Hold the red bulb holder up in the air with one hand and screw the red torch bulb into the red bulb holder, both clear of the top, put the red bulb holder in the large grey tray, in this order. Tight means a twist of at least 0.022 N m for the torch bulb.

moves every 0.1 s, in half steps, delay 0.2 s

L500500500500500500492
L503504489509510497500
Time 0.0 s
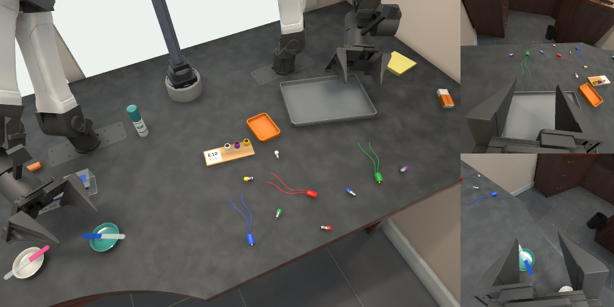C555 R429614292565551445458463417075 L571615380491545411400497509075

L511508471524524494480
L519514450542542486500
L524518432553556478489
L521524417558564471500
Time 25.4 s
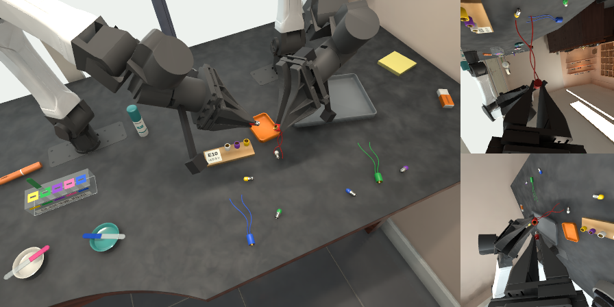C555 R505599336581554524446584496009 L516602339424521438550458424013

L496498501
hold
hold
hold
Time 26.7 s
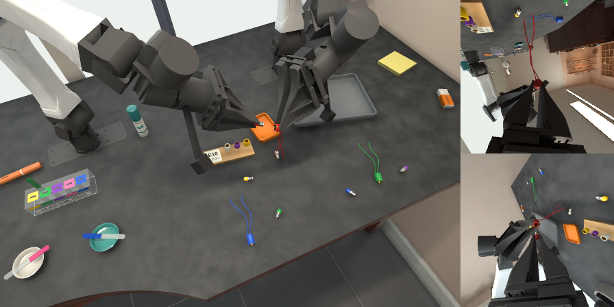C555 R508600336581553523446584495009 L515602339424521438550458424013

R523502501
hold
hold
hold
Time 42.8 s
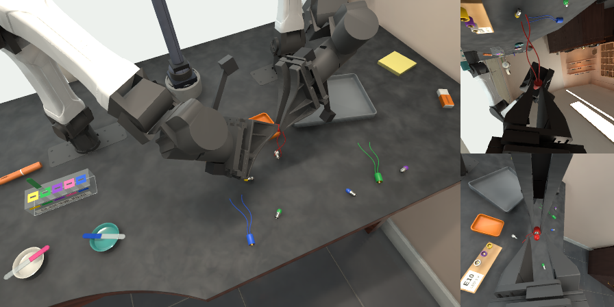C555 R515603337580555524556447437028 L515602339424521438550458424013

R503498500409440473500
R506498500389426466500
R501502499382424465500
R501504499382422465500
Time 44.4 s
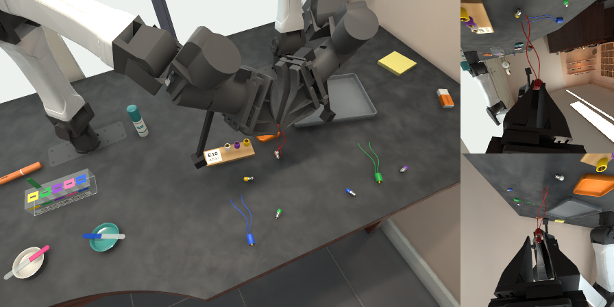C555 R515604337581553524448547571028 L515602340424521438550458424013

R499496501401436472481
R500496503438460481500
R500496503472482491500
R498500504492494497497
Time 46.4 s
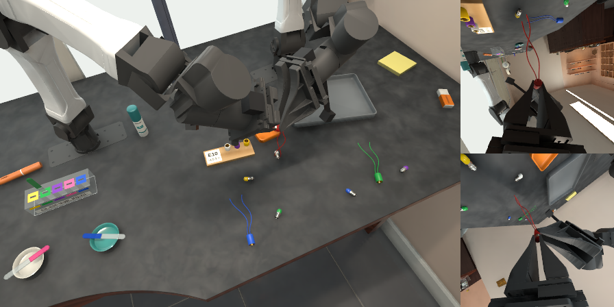C555 R514604337580554525512444582009 L515602340424521438550459424013

R503500494618580535500
R502498493618580535500
R502498496616578534500
R501498499618578535500
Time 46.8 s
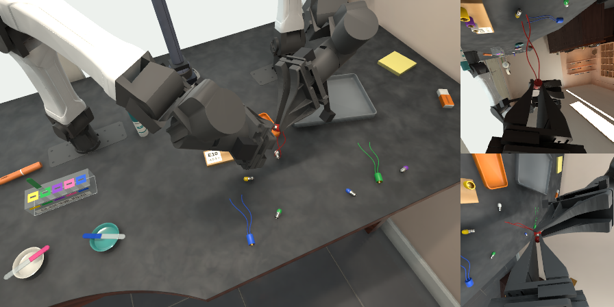C555 R515604337581553525552415514009 L515602340424521438551459424013

R501500499597564530500
R499500496560540518500
hold
hold
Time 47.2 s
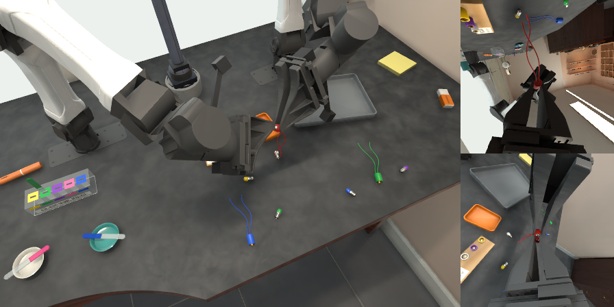C555 R516603338581553525557441443009 L515602339425521438551459424013

R497500500501502501519
hold
hold
hold
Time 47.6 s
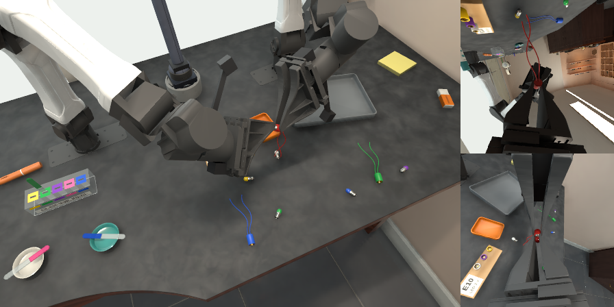C555 R516603337581553525555445437026 L515602339425521438551458424013

R497500500494496500500
R496500498461474487500
R499500499423448476500
R502500496395430466500
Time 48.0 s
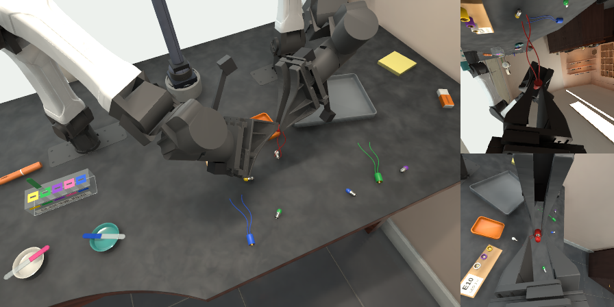C555 R515604338581553526557441443028 L515602339425521438551458424013

R501504499382424465500
R499506496381422463500
R499504496381422466500
R500500497380422465500
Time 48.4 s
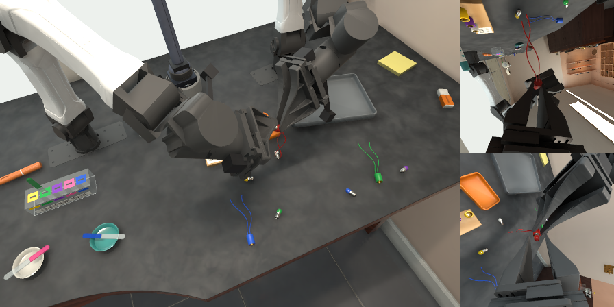C555 R515603337581553525550415516028 L515602339425521438551458424013

R500496500380422465500
R497502500382422465500
R496502498382422465500
R500494497381422463500
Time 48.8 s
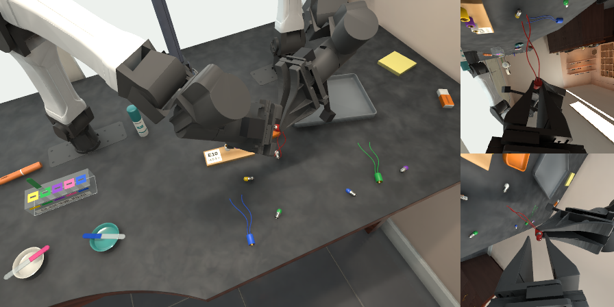C555 R515605337580554525510446583028 L515602339425521438551458424013

R500492497380422462500
R500492500380422462500
R500496500380422465500
R500498500381422466500
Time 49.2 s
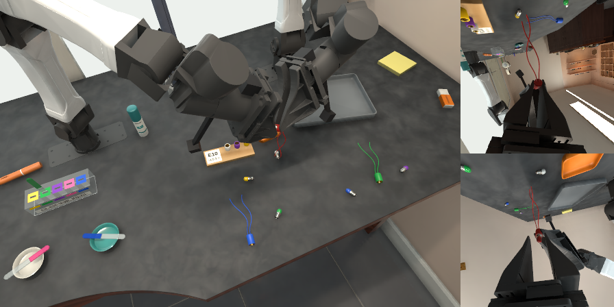C555 R515604337581554525462515591028 L515602339425521438551458424013

R500498500381422466500
R497496500381422463500
R497494500388426465481
R499494501420448476500
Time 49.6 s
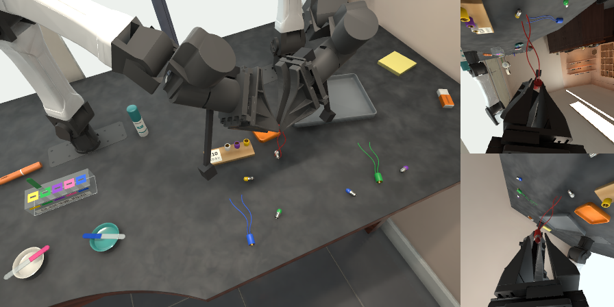C555 R515604336580555524440573534028 L515602339425521438551458424013

R501496504458472487500
hold
R498498504503502500500 L499496501497502500500
R498498504538524511500
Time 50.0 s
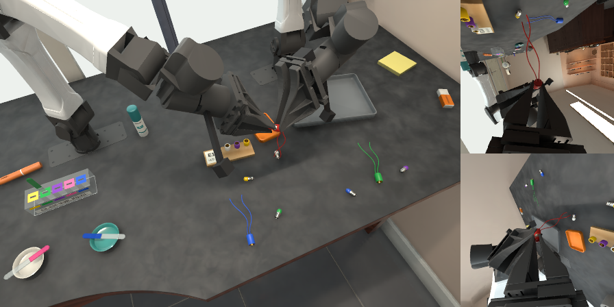C555 R515604336581554523446584494009 L515603340425521438551459424013

R501500501578550523497 L496496501
R501500499606570532500
R503500500619578534500
R503498503619578534500
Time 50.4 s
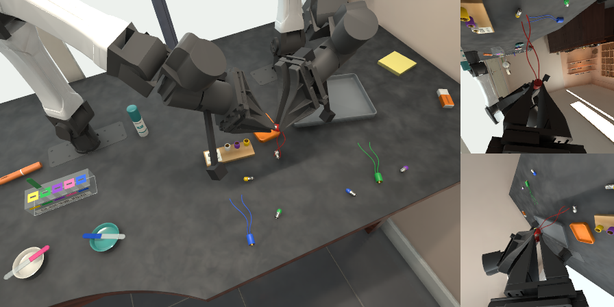C555 R514604336580555523441572536009 L515602340424521438550458424013

R504498502621580533500
R504496502619580534500
R504496499620580535500
R506496497619578534500
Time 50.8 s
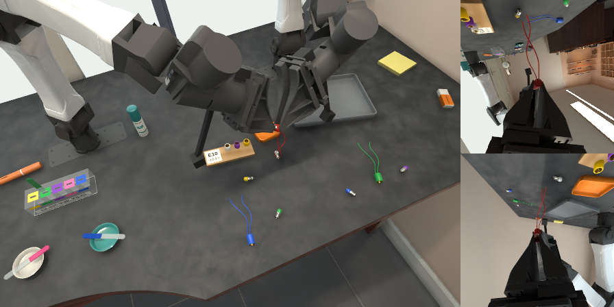C555 R514604336580555524464513592009 L515602339424521438550458424013

R506496497619580534500
R504498496619580534500
R503502494620580535500
R503502494620580535500
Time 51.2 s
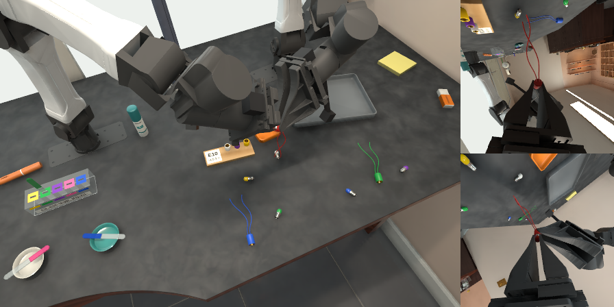C555 R515604337580554525513444582009 L515602339425521438551458424013

R502502493619582537500
R500498492619580537500
R499496493619580537500
R499498496619580537500
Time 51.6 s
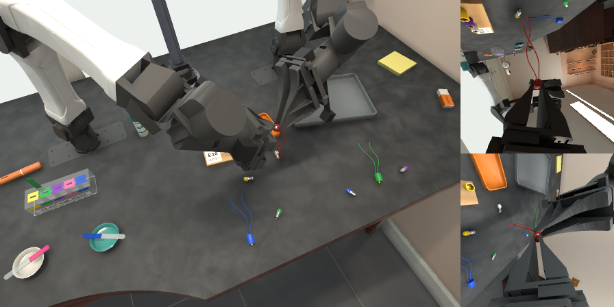C555 R515604337580554526552416512009 L515602339425521438551458424013

R499498499612576535519
R499500499581552526500
R497498497543528514500
hold
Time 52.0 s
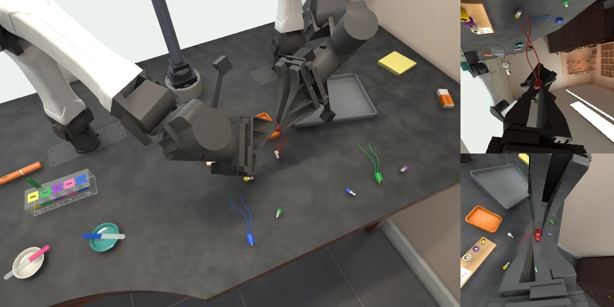C555 R515604337580554526557444439028 L515602339425521438550458424013

R497494497497500497500
R499498496461476487500
R500498497423450476500
R502498496395430466500
